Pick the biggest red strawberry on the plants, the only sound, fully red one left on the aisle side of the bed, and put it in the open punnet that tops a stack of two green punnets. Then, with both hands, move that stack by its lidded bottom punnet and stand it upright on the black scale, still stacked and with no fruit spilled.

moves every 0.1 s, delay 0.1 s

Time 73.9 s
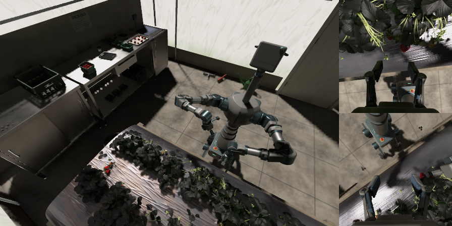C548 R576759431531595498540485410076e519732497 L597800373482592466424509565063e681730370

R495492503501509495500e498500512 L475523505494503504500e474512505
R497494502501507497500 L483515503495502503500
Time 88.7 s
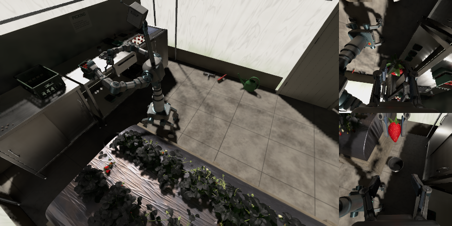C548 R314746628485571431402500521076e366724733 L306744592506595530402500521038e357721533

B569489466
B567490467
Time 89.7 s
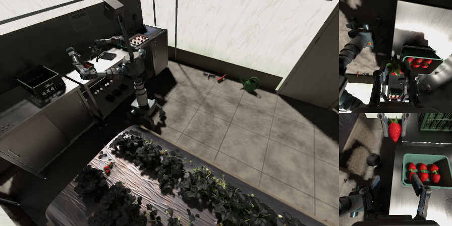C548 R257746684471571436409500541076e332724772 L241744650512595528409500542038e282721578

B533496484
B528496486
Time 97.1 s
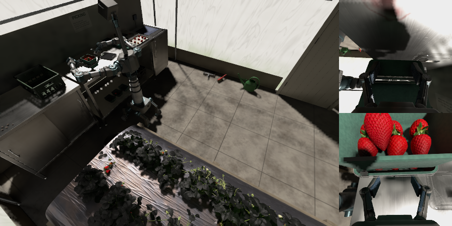C548 R244769718467571438412500548076e326736796 L227769686533571562412501547076e259738589

R517499546500498500500 L523498550501499500500
R517498546500498500500 L523498550501499500500
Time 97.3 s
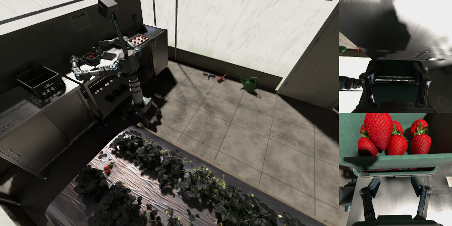C548 R247769728468571437411500546076e332739802 L231770697532571562411501546076e256738594

R518497546 L523497550501499500500e487493535
R518498546499499500500 L523497550501499500500e488494537
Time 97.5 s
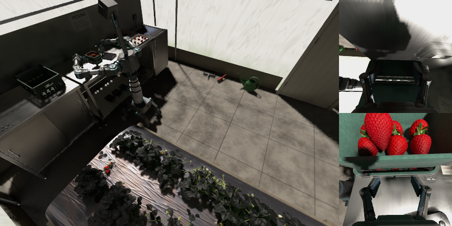C548 R252769742469571437411500545076e341741809 L236770710531571563410501544076e252736603

R517498546500498501500 L523497550e489494540
R517498546 L523499550501500500500e491493541
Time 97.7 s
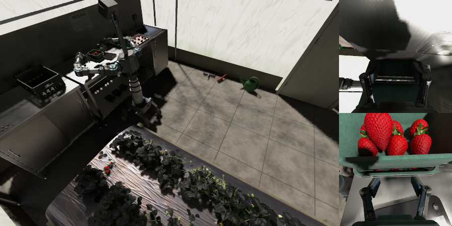C548 R255769752469571436410500543076e347743812 L240770720531571563410501543076e250734611

R517498546500499500500 L523498550501499500500
R518498546500499500500 L524498550501499500500
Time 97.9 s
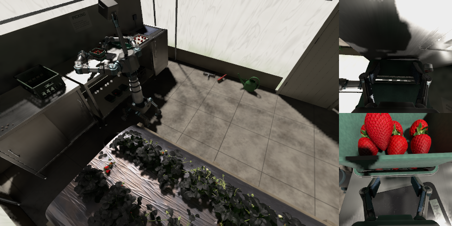C548 R258769760470571436410500543077e350743814 L243770728530571563409501542076e249733615

R517498546499499500500 L523498550
R517498546499499500500e513501505 L523498550501500500500
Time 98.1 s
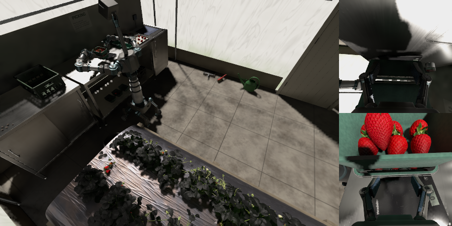C548 R262769774471571436409500541077e357745817 L248770742529571564409501541076e247731628

R516498546500499500500e512499504 L523498549501499500500
R516498545501499500500e508499503 L523497548
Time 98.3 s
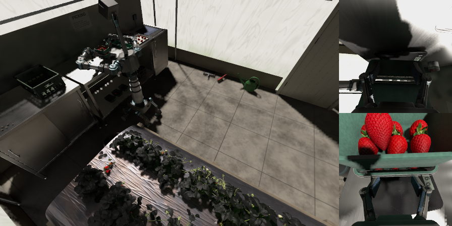C548 R265769782472571435408501540077e359745817 L251770750528571564408501540076e247730633

R514504537500499500500 L520502541501500500500e506498544
R511509528e501502501 L516509532e505503534
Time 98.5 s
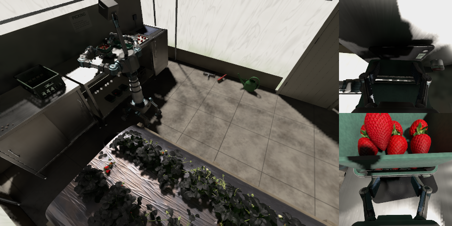C548 R269770794473571434408501539077e363745819 L255771762527571564408501538076e249728647

R506513515e500508500 L511513519
R502514503 L506514507
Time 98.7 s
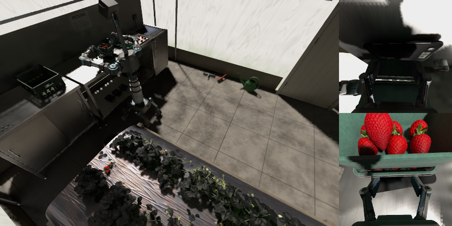C548 R271773799473570434408501538077e364746819 L257774766527571565408501538077e249730651

R499508497 L503508501
R498501495 L503502499501501500500
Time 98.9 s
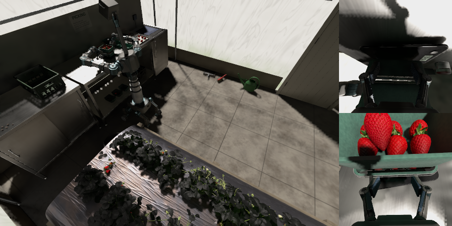C548 R271776799473571434408501539077e364747819 L257776767527571565408501538077e249730651

R499498495
hold
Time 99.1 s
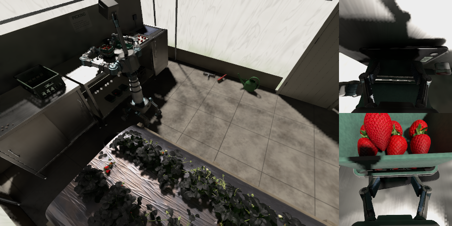C548 R271776799473571435408501538077e364747819 L257776767527571565407501538077e249731651

hold
hold
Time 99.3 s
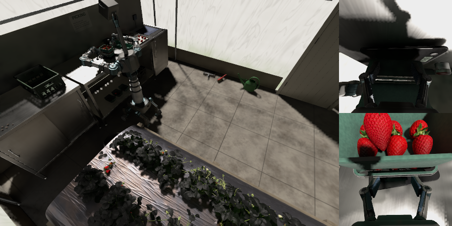C548 R271776799473571435408501539077e364747819 L257776766527571565407501538077e249731651

hold
hold
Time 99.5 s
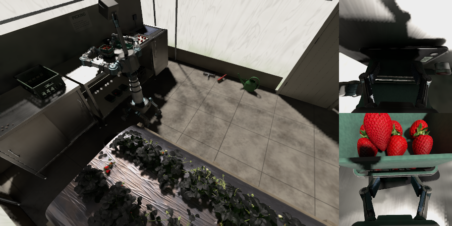C548 R271776799473571435408501539077e364747819 L257776767527571565407501538077e249731651

hold
hold
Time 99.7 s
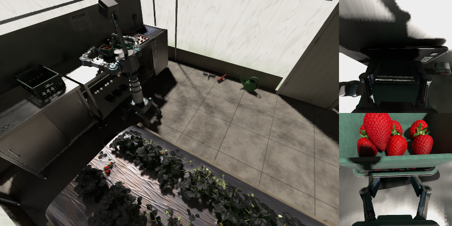C548 R271776799473571435408501539077e364747819 L257776767527571565407501538077e249731651

hold
hold
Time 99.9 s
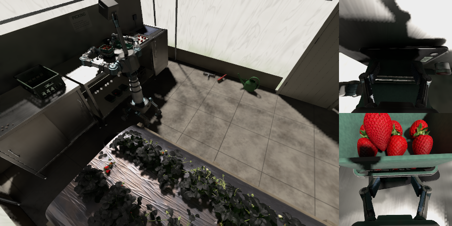C548 R271776799473571435408501539077e364747819 L257776767527571565407501538077e249731651

hold
hold
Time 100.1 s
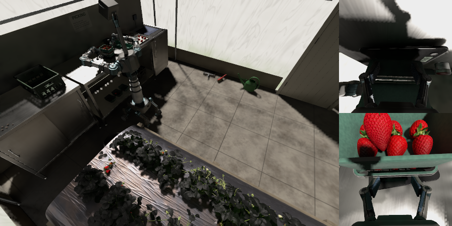C548 R271776799473571435408501539077e364747819 L257776767527571565407501538077e249731651

hold
R499501496 L503502500
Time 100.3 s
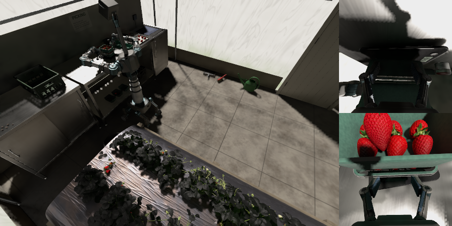C548 R271776799473571435408501539077e364747819 L257776767527571565407501538077e249731651

R499505496 L503506500
R499507496 L503508500
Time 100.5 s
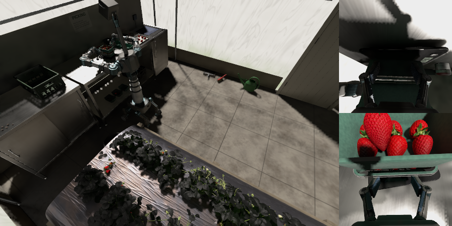C548 R271777799473571435408501539077e364748819 L257778767527571565407501538077e249731651

R499506496 L503507500
R499503496 L504503500
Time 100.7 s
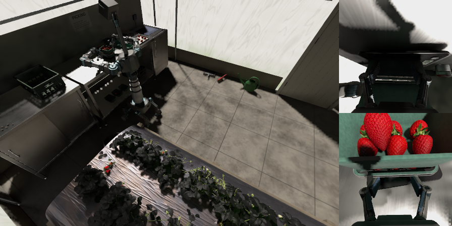C548 R271779799473571435408501539077e364748819 L257780767527571565407501538077e249732651

hold
hold
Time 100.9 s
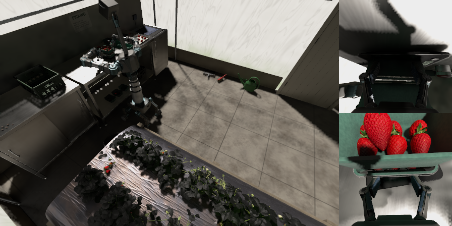C548 R271780799473571435408500539077e364749819 L257780766527571565407500538077e249733651

L503500501
L503500501500501500500
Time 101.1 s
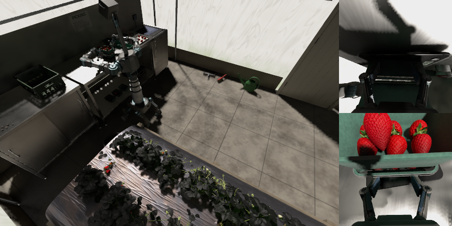C548 R271780799473571434408501539077e364749819 L257780766527571565407500538077e249733651

hold
L503500500
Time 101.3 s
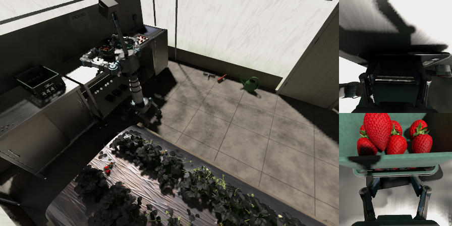C548 R271780799473571434408501539077e364749819 L257780767527571565407500538077e249733651

R501499500 L501499496
R504497506 L499498490
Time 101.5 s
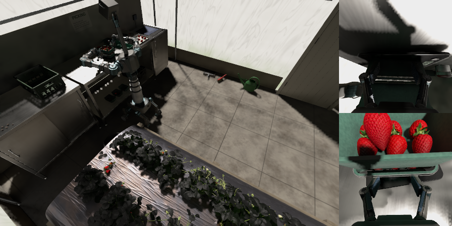C548 R271780799473570434408501539076e364749819 L257780766527571565408500538076e249733651

R512490512 L498491481
R519482514 L501482474
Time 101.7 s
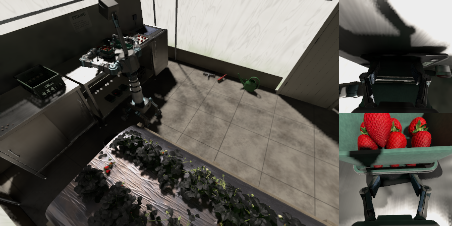C548 R273779802473570434408501539076e366749819 L257779763527571565408500538076e248733647

R524475513 L506475471
R528470511 L510471470
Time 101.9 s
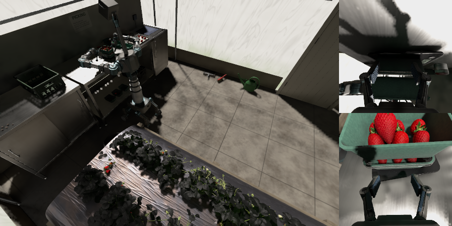C548 R278774806472570435408500539076e370747820 L258774757527571565408500538076e248730641

R529466506 L514467472e503481477
R530464501 L518464475e505479480
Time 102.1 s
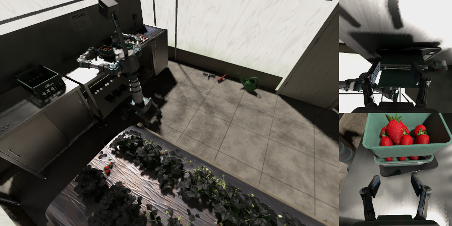C548 R283769808472571435408500539076e372746821 L260769752527571566408500538076e248728638

R529465498 L520465478e506480484
R526468498 L519468480
